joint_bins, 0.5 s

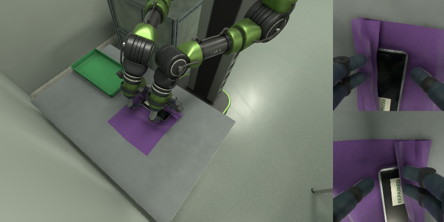R joints -27 7 87 -14 -68 -150, 491 -26 31, -18 0 -98, -98 0 18, 32, tips 0 -26 146, 12 24 147, -12 24 146. L joints -22 1 94 -13 -65 -156, 480 76 32, -13 0 -99, 99 -1 -13, 52, tips 0 35 145, 12 -34 147, -12 -34 146. Torso joints 705. Base. Camera 730 287 619, -39 -30 -87, -62 78 0

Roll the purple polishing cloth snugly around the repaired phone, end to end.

128 128 124 127 132 129 66 128 128 128 128 128 128 128 128 128 128 128 124 128 132 129 105 128 128 128 128 128 128 128 128 128 128 128 128 128
